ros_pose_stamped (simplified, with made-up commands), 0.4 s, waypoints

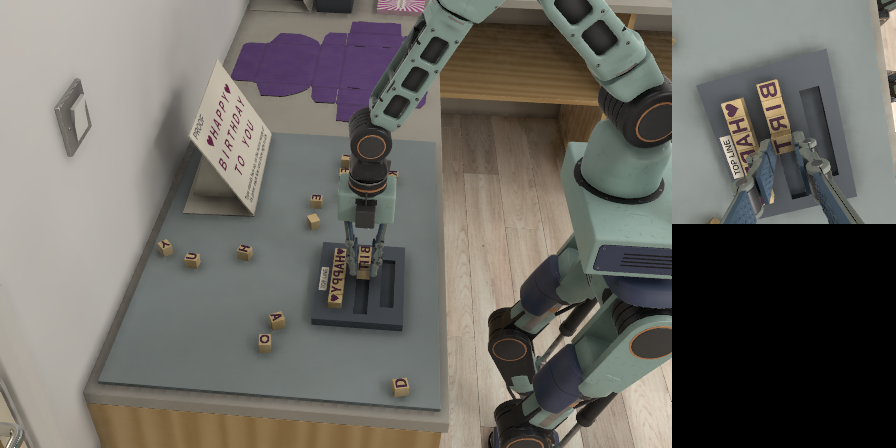R 460 84 865, 0 0 -100, -100 1 0, 23. Base. Camera 437 1048 1793, 6 -75 -65, -100 -8 1
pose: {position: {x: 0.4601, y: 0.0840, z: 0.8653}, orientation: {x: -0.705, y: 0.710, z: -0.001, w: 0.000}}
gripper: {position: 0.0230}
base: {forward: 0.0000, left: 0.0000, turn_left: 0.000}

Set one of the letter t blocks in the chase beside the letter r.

pose: {position: {x: 0.4603, y: 0.0819, z: 0.8520}, orientation: {x: -0.704, y: 0.710, z: -0.002, w: 0.000}}
gripper: {position: 0.0142}
base: {forward: -0.0001, left: 0.0002, turn_left: 0.000}
